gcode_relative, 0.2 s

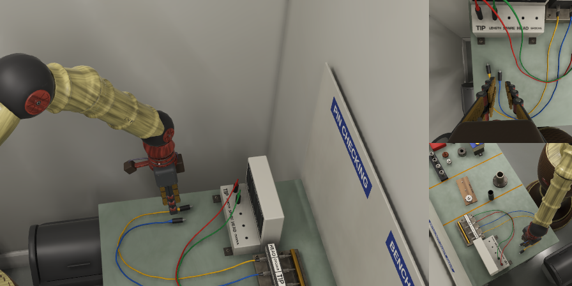R 570 237 87, 9 -6 -99, -11 -99 5, 24. Camera 355 -683 1400, 22 62 -75, 95 -31 3

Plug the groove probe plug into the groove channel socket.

G91 G1 X-0.7 Y-0.8 Z-14.7 A1.8 B-0.7 C-1.7 S23.6
